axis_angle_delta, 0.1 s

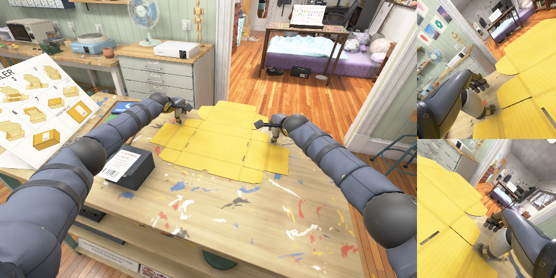R 806 1 23, 30 7 -95, 92 22 31, 43, tips 15 19 124, 21 77 125, 4 77 125, -13 78 122, -28 79 109. L 801 402 23, 31 4 -95, -95 -10 -31, 43, tips 15 -19 124, 21 -77 125, 4 -77 126, -12 -77 122, -27 -80 109. Base. Head 20 39. Camera 128 29 505, 73 27 -63, 34 -94 0

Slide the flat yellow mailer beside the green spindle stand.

right position: -0.6 0.5 -0.6; rotation: -0.72 0.48 -0.50 0.1; gripper: 4.7; thumb: 0.0 -0.4 0.1; middle: 0.0 -0.1 0.0; ring: 0.0 -0.1 0.0; little: 0.0 0.0 0.0
left position: -0.6 -0.7 -0.6; rotation: 0.49 0.87 -0.04 0.1; gripper: 4.7; thumb: 0.1 0.4 0.1; index: 0.0 0.0 0.1; middle: 0.0 0.0 -0.1; ring: 0.0 0.0 0.0; little: 0.0 0.0 0.0
base: 0.0 0.0 0.0
head: -0.1 0.0
